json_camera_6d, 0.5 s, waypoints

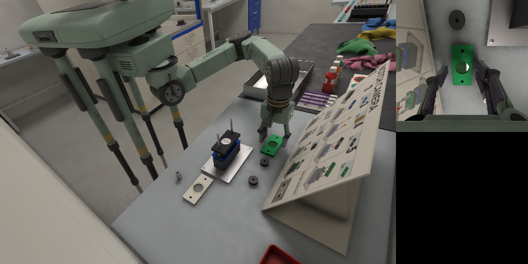R 260 24 685, 16 75 64, -78 -30 54, 60. Base. Camera 532, -16 -75 -64
{"arm": {"position": [0.260, 0.024, 0.685], "rotation": [-0.602, 0.588, -0.540, -0.783, -0.301, 0.545], "gripper": 0.060}, "base": [0.000, 0.000, 0.000]}

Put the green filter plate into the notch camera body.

{"arm": {"position": [0.261, 0.035, 0.694], "rotation": [-0.609, 0.585, -0.536, -0.777, -0.306, 0.550], "gripper": 0.038}, "base": [0.000, 0.000, 0.000]}
